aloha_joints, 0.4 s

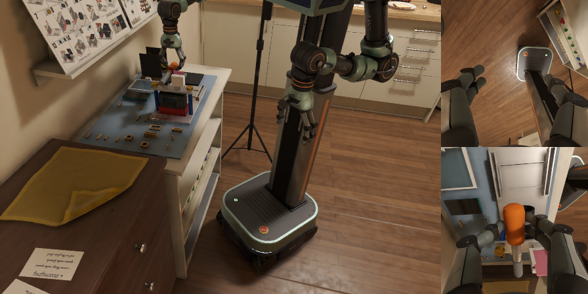R joints -24 55 115 50 -79 -113, 328 -404 188, 3 4 -100, -69 73 0, 31, tips 0 -24 145, 12 23 146, -12 24 146. L joints -28 8 139 7 -110 96, 252 251 222, 0 0 -100, 0 -100 0, 100, tips 0 60 146, 12 -58 147, -12 -58 147. Torso joints 900. Base. Camera 895 762 789, -45 -63 -63, -82 57 2
[-0.490, 0.140, 2.421, 0.131, -1.925, 1.682, 0.79, 0.000, 0.060, 0.146, 0.012, -0.058, 0.147, -0.012, -0.058, 0.147, -0.421, 0.953, 2.009, 0.873, -1.380, -1.977, 0.24, 0.000, -0.024, 0.145, 0.012, 0.023, 0.146, -0.012, 0.024, 0.146, 0.900, 0.000, 0.000, 0.000]

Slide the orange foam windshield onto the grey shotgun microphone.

[-0.491, 0.139, 2.421, 0.130, -1.925, 1.682, 0.80, 0.000, 0.059, 0.145, 0.012, -0.058, 0.147, -0.012, -0.058, 0.147, -0.379, 0.895, 2.007, 0.839, -1.436, -2.004, 0.23, 0.000, -0.023, 0.145, 0.012, 0.022, 0.146, -0.012, 0.023, 0.146, 0.900, 0.000, 0.000, 0.000]
